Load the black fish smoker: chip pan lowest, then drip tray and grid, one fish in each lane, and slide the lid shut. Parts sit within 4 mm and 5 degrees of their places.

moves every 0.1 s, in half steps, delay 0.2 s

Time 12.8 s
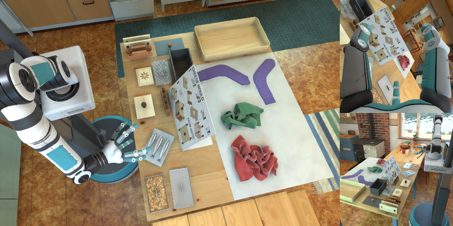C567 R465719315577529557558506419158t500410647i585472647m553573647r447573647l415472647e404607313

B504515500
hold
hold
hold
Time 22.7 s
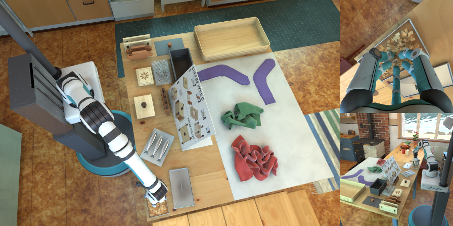C567 R484802259492600496598508521027t500479646i521493647m512518647r488518647l482492643e434681323

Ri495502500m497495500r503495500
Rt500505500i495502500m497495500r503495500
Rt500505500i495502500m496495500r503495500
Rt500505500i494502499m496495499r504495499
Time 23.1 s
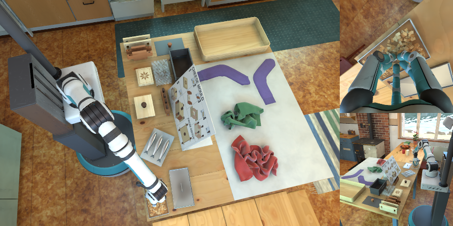C567 R484802259492600496598508520015t500485646i515495647m509512647r491513647l483492643e434681323

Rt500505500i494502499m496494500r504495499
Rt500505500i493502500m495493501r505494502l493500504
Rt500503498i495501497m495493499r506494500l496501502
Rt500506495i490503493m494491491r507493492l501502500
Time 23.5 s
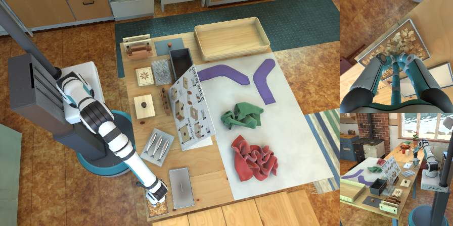C567 R484802259492600496598508520005t500489647i512496648m506509648r493508648l483492643e434681323

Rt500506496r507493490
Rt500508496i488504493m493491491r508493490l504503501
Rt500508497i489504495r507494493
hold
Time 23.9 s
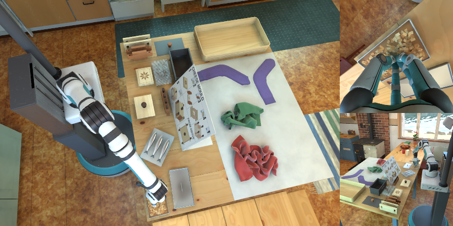C567 R484803259492600496597509521002t500490646i511496647m505507648r494505649l484493641e434681323

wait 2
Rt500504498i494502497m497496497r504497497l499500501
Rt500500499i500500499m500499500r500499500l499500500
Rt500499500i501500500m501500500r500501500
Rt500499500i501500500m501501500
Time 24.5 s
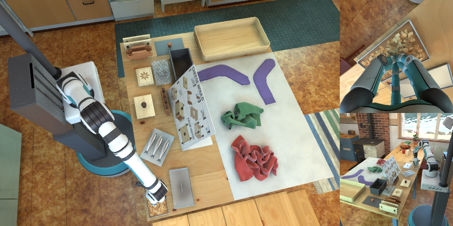C567 R484803259492600497597509521002t500490647i510496648m505507647r493506647l486495641e434681323

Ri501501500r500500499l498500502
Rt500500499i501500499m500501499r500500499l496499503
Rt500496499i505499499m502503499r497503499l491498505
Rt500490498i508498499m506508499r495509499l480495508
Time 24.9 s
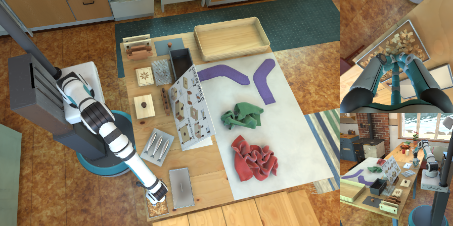C567 R484803259492600497597509521007t500488648i512495648m506509648r492507648l488495638e434681323

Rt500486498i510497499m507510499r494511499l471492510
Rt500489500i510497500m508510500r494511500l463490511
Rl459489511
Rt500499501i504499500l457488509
